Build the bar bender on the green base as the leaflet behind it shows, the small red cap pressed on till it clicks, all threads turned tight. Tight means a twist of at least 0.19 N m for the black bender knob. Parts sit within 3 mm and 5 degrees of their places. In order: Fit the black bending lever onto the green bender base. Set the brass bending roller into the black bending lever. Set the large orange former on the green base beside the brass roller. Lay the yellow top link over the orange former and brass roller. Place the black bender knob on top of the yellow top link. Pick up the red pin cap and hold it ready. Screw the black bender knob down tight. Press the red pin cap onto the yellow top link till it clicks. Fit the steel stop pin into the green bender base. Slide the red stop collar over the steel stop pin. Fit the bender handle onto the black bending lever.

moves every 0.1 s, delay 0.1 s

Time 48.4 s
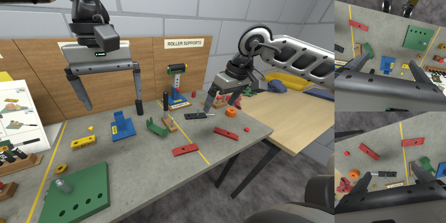C536 R550558339493598516408500461110e612527294 L468537314500600500408500461110e417493264 E477536

E581525
E568521
hold
hold
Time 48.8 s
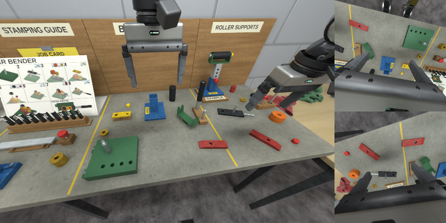C542 R582556318499598517400500492110e627525256 L497535321500600500400500492110e433491290 E496542

hold
hold
hold
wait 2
R501502504500504500462 L489502497
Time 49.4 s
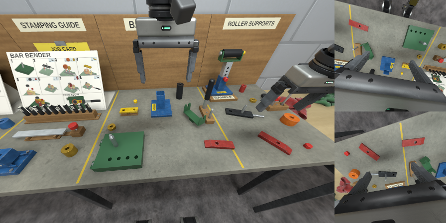C542 R584556316499598517400500495110e627525253 L499535321500600500400500494110e434491291 E497542

R503504509499509500500 L476504493501500500500
R504506513498514500500 L462507489502500500500
R505507516498517500500 L454508487502500500500
R505508517499518500500 L450508485502500500500e451505481
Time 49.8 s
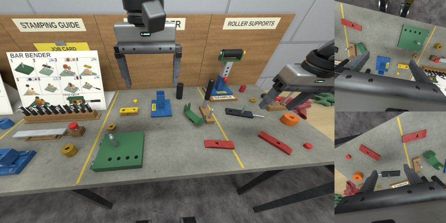C542 R586558321502599515401500514072e626524257 L484538317500600503400500494110e418493288 E497542

R505508518499519500500 L449509485502500500500e452507477
R505508517498519500500 L449509485502500501500e453511474
R505508518498519501500 L448509485501500501500e456515473
R506508518499519501500 L448509485501500501500e457517469
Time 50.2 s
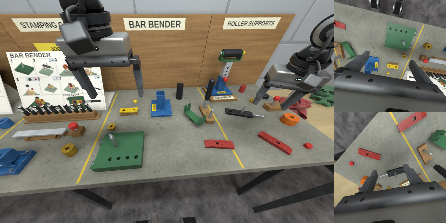C542 R588562329505599511409500541072e624522264 L462542310500600506400500494110e398497276 E497542

R506508517499519500500 L449509485502500501500e460519466
R505509517499519500500 L449509485502500500500e463522463
R504509518499519501500 L449509485502500500500
R505509518499519501500 L449509484502500501500
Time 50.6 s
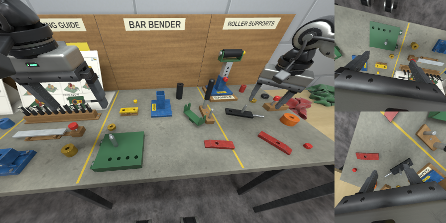C542 R591566337507600507424500566072e621521270 L440546303500600509400501495110e381507260 E497542

R505509517499519501500 L449509485
R505509517499519502500 L449509485501499501500
R505509517500519502500 L449509485502499500500
R504509517500519501500 L449509485502500500500
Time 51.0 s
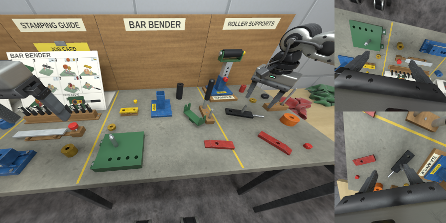C542 R593570344506600504447500585072e617521276 L418550297500599512400501494110e371521241 E497542

R504509517499519501500 L448509485502500501500
R504510517499519501500 L448509485502500501500
R505511517500519502500 L449509485502500501500
R505511517500518502500 L450509485502500501500e504526470
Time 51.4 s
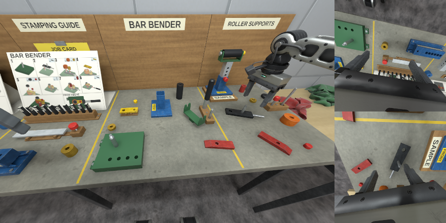C542 R595574352504600501473500596072e613522282 L395554290500599515400500494110e370533223 E497542

R504510517500518502500e489499512 L453508487
R504511516500519501500 L462507489501500500500
R504511516500519501500 L472505492
R504513515500519502500 L485502496e502501493
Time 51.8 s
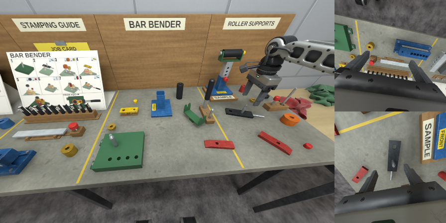C542 R596579359502600499501501600072e608523288 L378557285500599517400501495110e372541215 E497542

R503513515501517502500 Le500497496
R503514511501513501500
R502513507500508500500
R500506504500504500500
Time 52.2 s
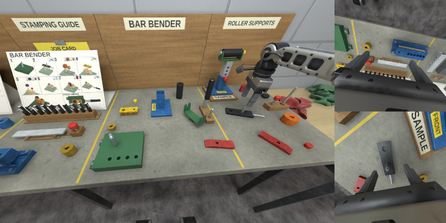C542 R598584364500600500521500598072e604525292 L377557285499599517400500494110e372539214 E497542

R500502501
hold
hold
R498506496501503500500 L500500500
R495513492501506500500
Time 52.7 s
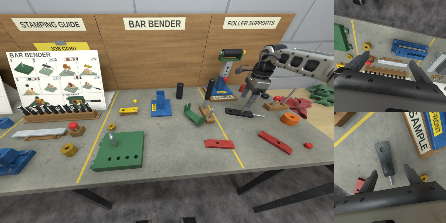C542 R597585364500600500523500597072e604526292 L377557285499599517400500494110e372539214 E497542

R496521492500505500500
R498525496
R500527499
R500525500
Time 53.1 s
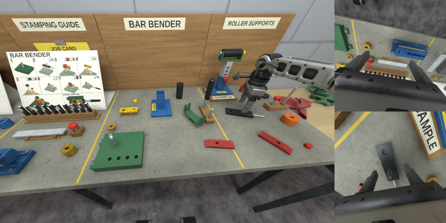C542 R596593361500600500529500596072e606529290 L377557285499599517400500494110e372539214 E497542

R500521500
R500516501
R500509500
hold
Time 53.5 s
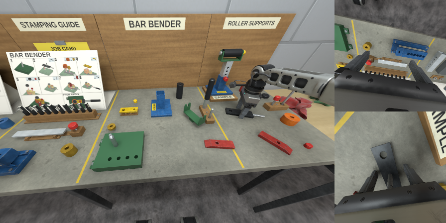C542 R596602362500600500529500596072e605533291 L377557285499599517400500494110e372540214 E497542

hold
R500502500500500500460
R500502500500500500460
R500501500501500500460
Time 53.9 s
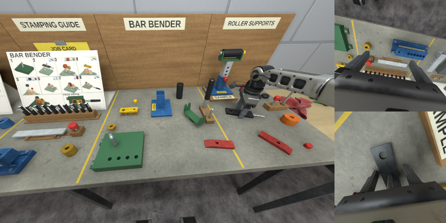C542 R596602362500600500529500596044e605533292 L377557285499599517400500494110e372540214 E497542

R500501500500500500460
R500502500500500500490
R500501500501500500490
R500501500500500500490
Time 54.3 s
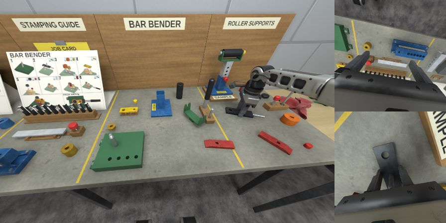C542 R596602362500600500529500596044e605533291 L377557285499599517400500494110e372540214 E497542

R500502500500500500500
hold
hold
hold
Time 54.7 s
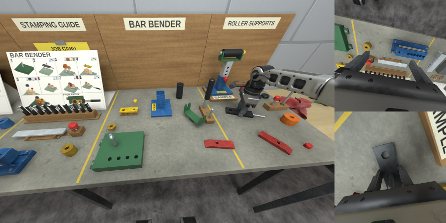C542 R596602362500600500529500596044e605533292 L377557285499599517400500494110e372540214 E497542

L501500501
L506499507501500500500
L516497516
L527495525501501501500
L537494530501501501500
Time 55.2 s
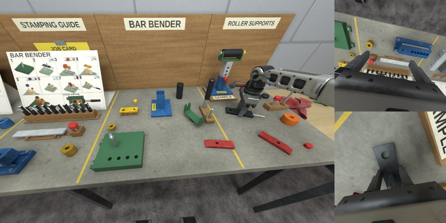C542 R596602362500600500529500596044e605533292 L384556291499598518400500495110e371536219 E497542

L545494532502501500500
L551496530
L553499525500500499500e503474537
L550501518e505474534
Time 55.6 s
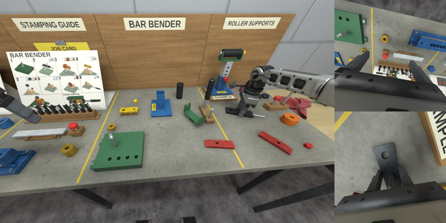C542 R596602362500600500529500596044e605533291 L402554302499598520400500496110e370529231 E497542

L543502512499499500500e506477529
L534504507e507483524
L523503503499500499500e505488514
L511501501499500499500
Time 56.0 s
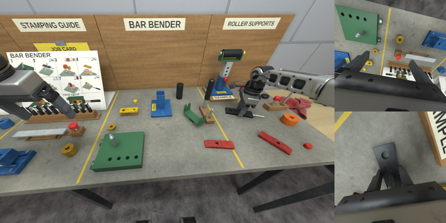C542 R596603362500600500529500596044e605533291 L420556307499598518400500495110e373518246 E497542

L503500501
hold
hold
R499489499 L488500499
R496476498501499500500 L475501499
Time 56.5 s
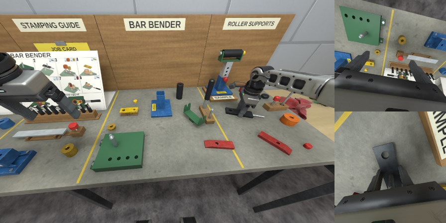C542 R596603361500600500529500596044e605533291 L420556307499599517400500495110e373518245 E497542

R487460496501497500500 L462501497
R477452491500496500500 L453502497
R467456488500496500500 L449502497
R460464485500496500500 L451502497
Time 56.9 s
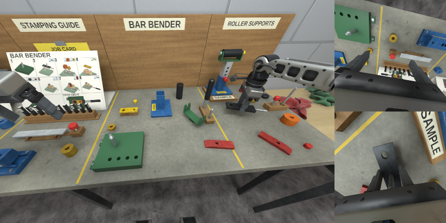C542 R589587359500600501525499597044e608525288 L403556306500599517400500495110e370526235 E497542

R455472482500496500500 L461502497
R452476481500496500500e496485501 L472501498
R450480481500496500500 L485500499
R449483481500496500500
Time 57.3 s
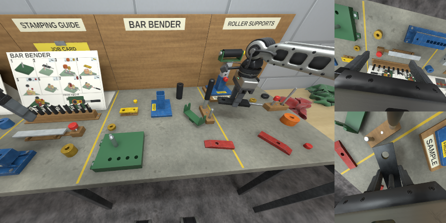C542 R570576351500600501519499598044e606520289 L388557305499599517400500495110e370529231 E497542

R449486481500495500500
R450488480500495501500
R449489480500496501500
R449490480499496500500 L500500500501500500500
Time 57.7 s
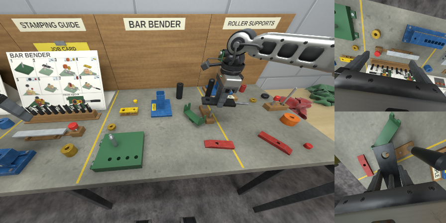C542 R548571342500600501512499599044e600517294 L387557305499599517400500495110e370529231 E497542

R448492480499496500500e473489516
R448493480500496500500e471489515
R449494480500496500500e468491515
R449496480500496500500e467493514
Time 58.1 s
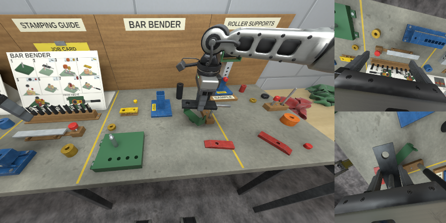C542 R525568334500600500506500600044e587513300 L387557305499598518400500495110e370529231 E497542

R448496480500496500500e463492513
R448497480500495500500
R449498480500496500500
R449500480500496500500
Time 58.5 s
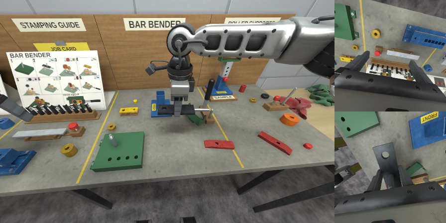C542 R503567325500600500500500600044e570511306 L387557305499598518400500495110e370529231 E497542

R449500480500496501500
R449501480500496501500
R451503481500496500500
R454504482501496500500
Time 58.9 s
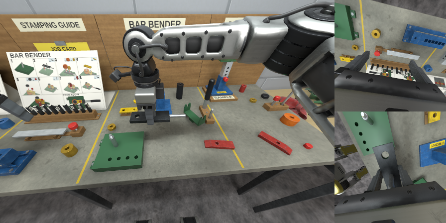C542 R483568317500600500495500600044e555511307 L387557305499598518400500495110e370529231 E497542

R463505485501497500500
R472505489500498500500
R481506493
R486506495
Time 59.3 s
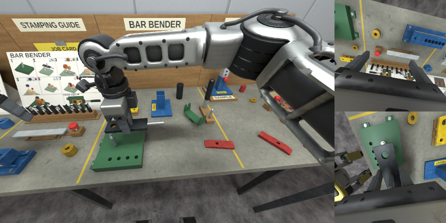C542 R465572310500600500490500599044e537513305 L387557305499598518400500495110e370529231 E497542

R492504497
hold
hold
hold
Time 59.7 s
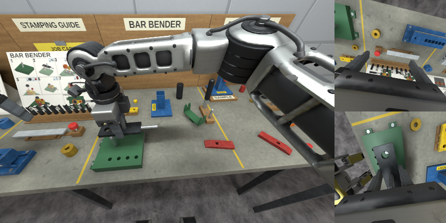C542 R463574309500600500490500599044e534514305 L387557305499598518400500495110e370529231 E497542

hold
R500504499
R499509499500501500500
R499511499
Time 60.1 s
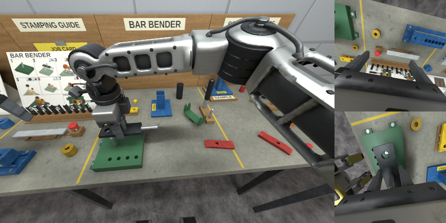C542 R462576309500600500490500600044e534515305 L387557305499598518400500495110e370529231 E497542

R500509500
R501509500
R501508500
R501505500
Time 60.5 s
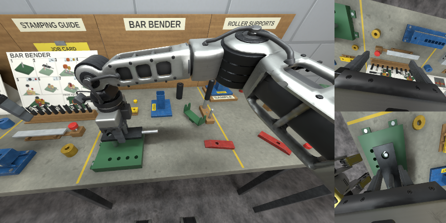C542 R462581309500600500491500600044e534517306 L387557305499598518400500495110e370529231 E497542

R502501500
R501499501
R498498502
R497498500
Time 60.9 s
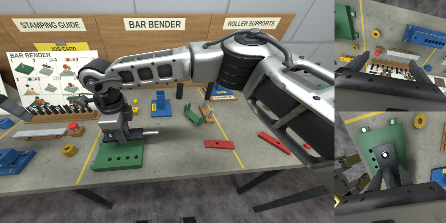C542 R462582310500600500491500600044e534518306 L387557305499598518400500495110e370529231 E497542

R497499498
R500499497
R502499497
R503500499
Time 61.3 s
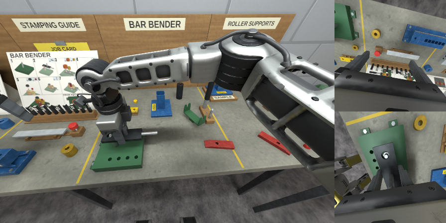C542 R462582309500600500491500600044e534518306 L387557305499598518400500495110e370529231 E497542

R502502502
R501510502
R501520501
R499524500
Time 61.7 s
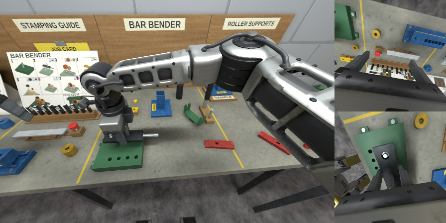C542 R462586309500600500491500600044e534520306 L387557305499598518400500495110e370529231 E497542

R500524500
R500529500 L499502501
R500531500
R500525500
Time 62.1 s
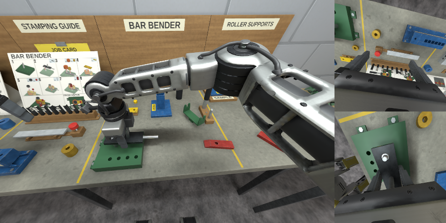C542 R462589310499600501491499600044e533522307 L387557305499598518400500495110e369529231 E497542

hold
hold
hold
R501512500
R500508500499500500500
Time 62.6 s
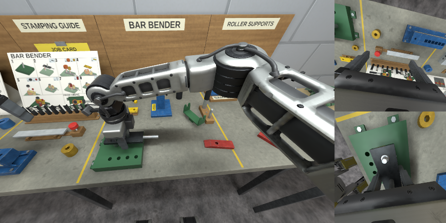C542 R462590310499600501491499600044e533523307 L387557305499598518400500495110e370529231 E497542

R500503500500500500500
R500500500
R500499500
hold
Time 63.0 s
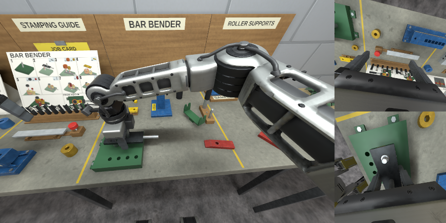C542 R462590309499600501491499600044e534522307 L387557305499598518400500495110e370529231 E497542

hold
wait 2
R500501500500500500510
R500501500500500500509
hold
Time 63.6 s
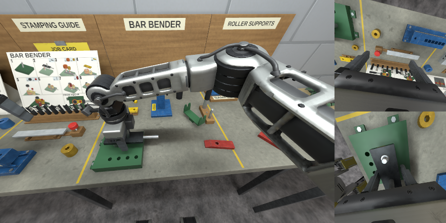C542 R462590309499600501491499600053e534522307 L387557305499598518400500495110e370529231 E497542

hold
R500497500500500501500
R500492500499500502500
R500488500499500503500
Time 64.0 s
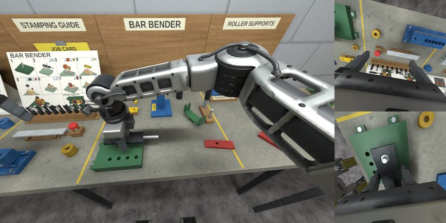C542 R462589309498600500491499600053e535522307 L387557305499598518400500495110e370529231 E497542

R501487500499500503500
R500490500
R500496500
hold
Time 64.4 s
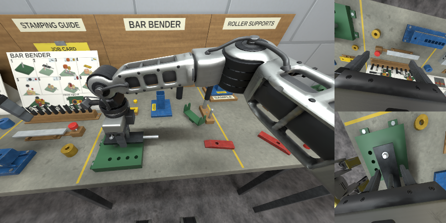C542 R462585309495600500491500600053e537520307 L387557305499598518400500495110e370529231 E497542

hold
R500500499500500500460
R500500499500500500460
R500500499500500500460
R500500499500500500490
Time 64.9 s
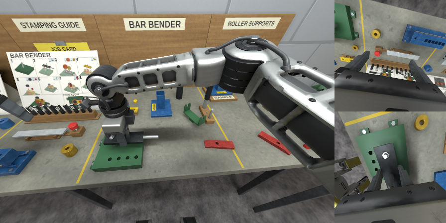C542 R462585309495600500491500600044e537520307 L387557305499598518400500495110e370529231 E497542

R500500499500500500490
R500500499500500500490
hold
R500500499500500499500
R500499499500500497500
R500498500500500497500
R500497500500499497500
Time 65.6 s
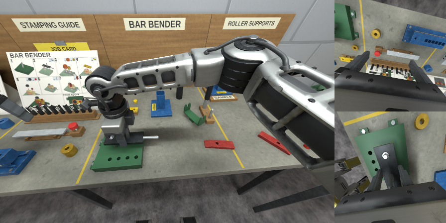C542 R462585309497600500492500600044e535520306 L387557305499598518400500495110e370529231 E497542

hold
R500500499500500499500
R500502499
R500504500
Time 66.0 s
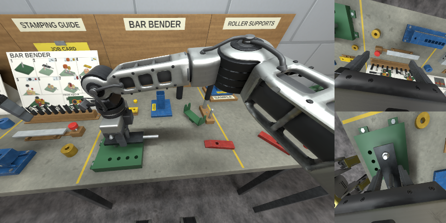C542 R462586309499600500492500600044e534520306 L387557305499598518400500495110e370529231 E497542

R500504500
R500502500
hold
hold
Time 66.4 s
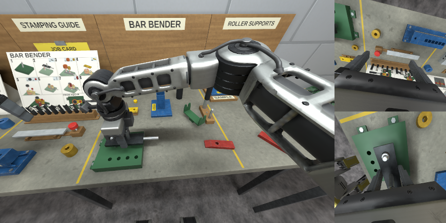C542 R462587309500600500491500600044e534521306 L387557305499598518400500495110e370529231 E497542

hold
hold
R500497500
R500496500
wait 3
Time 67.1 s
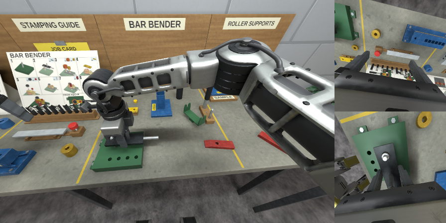C542 R462587309500600500491500600044e534521306 L387557305499598518400500495110e370529231 E497542

R500504499e498497499
R500510499e499502500
R500512500e498505500
R500512500e497505500
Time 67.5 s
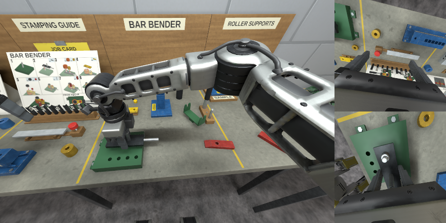C542 R462591309499600500491500600044e533522306 L387557305499598518400500495110e370529231 E497542

R500510500e498504500
R500506499e498503500
R500503499e499502500
Re502503501
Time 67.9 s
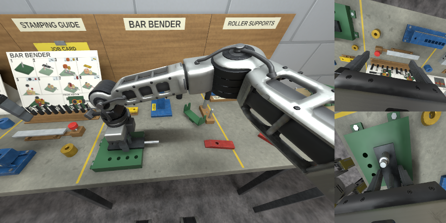C542 R462594309500600500491500600044e533523306 L387557305499598518400500495110e370529231 E497542

hold
hold
R500500500500500501514
hold
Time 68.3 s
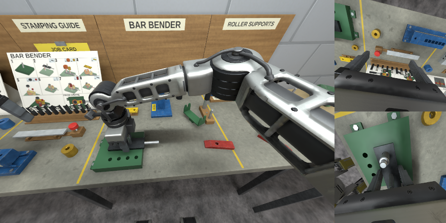C542 R462594309500600500491500600057e533524306 L387557305499598518400500495110e370529231 E497542

hold
hold
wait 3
R500501500
R500502500
